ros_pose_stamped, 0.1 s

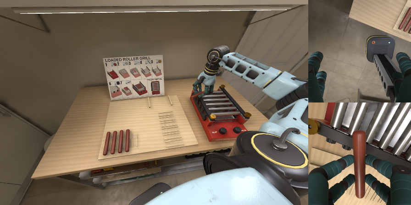R 400 -498 164, 2 1 -100, -100 1 -2, 14, tips 19 -15 130, 19 15 131, -19 15 130, -19 -15 130. L 349 339 388, 0 0 -100, 0 -100 0, 112, tips 19 66 131, 19 -66 131, -19 -66 131, -19 66 131. Base. Head -28 46. Camera 123 -39 560, 61 -33 -72, -48 -88 0
right_pose: {position: {x: 0.3998, y: -0.4984, z: 0.1642}, orientation: {x: -0.705, y: 0.709, z: -0.004, w: 0.012}}
right_gripper: {position: 0.0140}
right_thumb: {thumb_x: 0.0189, thumb_y: -0.0149, thumb_z: 0.1303}
right_index: {index_x: 0.0186, index_y: 0.0152, index_z: 0.1306}
right_middle: {middle_x: -0.0186, middle_y: 0.0155, middle_z: 0.1302}
right_ring: {ring_x: -0.0186, ring_y: -0.0147, ring_z: 0.1303}
left_pose: {position: {x: 0.3491, y: 0.3388, z: 0.3877}, orientation: {x: 1.000, y: 0.000, z: -0.001, w: 0.001}}
left_gripper: {position: 0.1117}
left_thumb: {thumb_x: 0.0186, thumb_y: 0.0661, thumb_z: 0.1311}
left_index: {index_x: 0.0186, index_y: -0.0661, index_z: 0.1310}
left_middle: {middle_x: -0.0186, middle_y: -0.0661, middle_z: 0.1310}
left_ring: {ring_x: -0.0186, ring_y: 0.0661, ring_z: 0.1310}
base: {forward: 0.0000, left: 0.0000, turn_left: 0.000}
head: {pan: -0.495, tilt: 0.799}

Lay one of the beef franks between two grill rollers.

right_pose: {position: {x: 0.4007, y: -0.5754, z: 0.1704}, orientation: {x: -0.617, y: 0.787, z: -0.007, w: 0.003}}
right_gripper: {position: 0.0002}
right_thumb: {thumb_x: 0.0189, thumb_y: -0.0078, thumb_z: 0.1278}
right_index: {index_x: 0.0186, index_y: 0.0028, index_z: 0.1253}
right_middle: {middle_x: -0.0186, middle_y: 0.0041, middle_z: 0.1257}
right_ring: {ring_x: -0.0186, ring_y: -0.0037, ring_z: 0.1260}
left_pose: {position: {x: 0.3492, y: 0.3388, z: 0.3877}, orientation: {x: 1.000, y: 0.000, z: -0.001, w: 0.000}}
base: {forward: 0.0000, left: -0.0001, turn_left: 0.000}
